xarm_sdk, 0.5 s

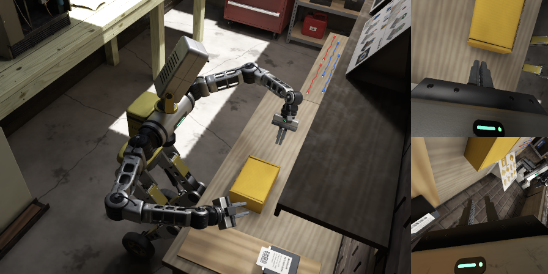R 526 -257 158, 53 78 -34, -60 63 50, 24. L 530 158 156, 0 -42 -91, -100 -1 0, 4. Base. Camera 713 -1108 1347, -28 66 -70, 90 44 5
right.set_servo_cartesian([526.2, -256.9, 157.5, 124.3, 52.9, 174.2])
right.set_gripper_position(188)
left.set_servo_cartesian([530.0, 158.4, 155.6, 179.8, -24.9, -89.5])
left.set_gripper_position(31)
base.move(0.0, 0.0, 0.0)

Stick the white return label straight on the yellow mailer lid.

right.set_servo_cartesian([547.5, -297.9, 151.1, 102.0, 33.9, 131.3])
left.set_gripper_position(54)
base.move(-0.1, 0.0, 0.0)
